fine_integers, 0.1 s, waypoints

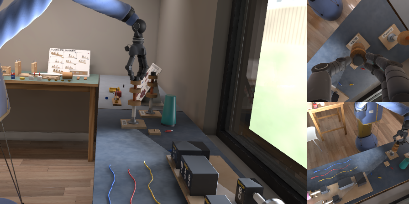R 871 -59 279, 0 0 -100, 74 67 0, 38, tips 0 -30 176, 15 31 179, -15 30 178. Base. Camera 685 -1747 529, 17 96 -22, 99 -15 7
87097,-5895,27937,12686,28719,-2,3807,0,-3035,17618,1517,3083,17850,-1517,2961,17810,0,0,0

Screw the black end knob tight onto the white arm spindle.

87355,-5992,27998,2454,31248,-63,3737,0,-3023,17620,1517,2931,17854,-1517,2936,17763,1,3,-5
